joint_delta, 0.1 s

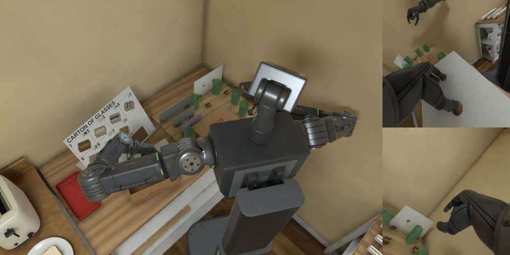R joints 31 59 -60 129 -27 -48 84, 515 -148 1167, 69 19 -70, 68 18 71, 15, tips 13 20 104, 13 59 105, 5 36 62, -8 34 56, -18 33 50. L joints -32 81 -2 108 119 -54 -72, 298 337 1023, -23 -12 -97, -35 94 -3, 35, tips 12 -6 105, 12 -69 105, 5 -38 53, -9 -36 47, -19 -35 42. Torso joints 933. Base. Camera -378 305 2173, 58 -13 -81, -21 -98 0

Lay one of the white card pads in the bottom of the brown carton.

R500500500499500499500499t500499500i500500500m500500500r500500500l500500500 L378475603485472488407485t501481498i502518498m500500500r500500500l500500500 B500500500
